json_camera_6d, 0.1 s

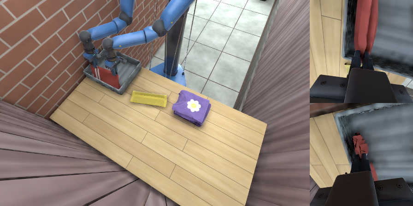R -439 -275 1062, -7 57 82, 48 -70 53, 4. L -283 -211 1018, -7 57 82, 49 -69 53, 9. Base. Camera 977, -3 -41 -91
{"right": {"position": [-0.439, -0.275, 1.062], "rotation": [-0.873, -0.433, 0.226, 0.483, -0.697, 0.529], "gripper": 0.004}, "left": {"position": [-0.283, -0.211, 1.018], "rotation": [-0.871, -0.435, 0.230, 0.487, -0.695, 0.529], "gripper": 0.009}, "base": [0.000, 0.000, 0.000]}

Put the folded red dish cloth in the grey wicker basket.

{"right": {"position": [-0.434, -0.277, 1.078], "rotation": [-0.873, -0.433, 0.226, 0.484, -0.700, 0.526], "gripper": 0.002}, "left": {"position": [-0.277, -0.214, 1.035], "rotation": [-0.870, -0.435, 0.230, 0.488, -0.698, 0.525], "gripper": 0.005}, "base": [0.000, 0.000, 0.000]}
